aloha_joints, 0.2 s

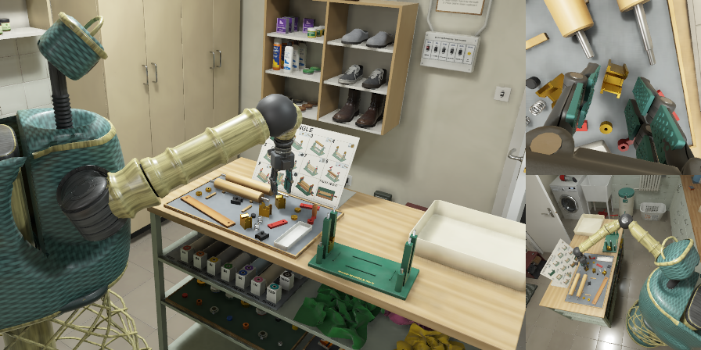R joints 115 9 53 82 -58 -64 -20, 812 83 95, 0 0 -100, 98 -20 0, 43. Torso joints 628. Base. Camera -106 -1324 908, 46 78 -41, 87 -49 4
[2.001, 0.149, 0.916, 1.435, -1.013, -1.114, -0.357, 0.38, 0.628, 0.000, 0.000, 0.000]

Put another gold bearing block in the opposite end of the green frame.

[1.985, 0.144, 0.903, 1.432, -1.020, -1.094, -0.358, 0.38, 0.628, 0.000, 0.000, 0.000]
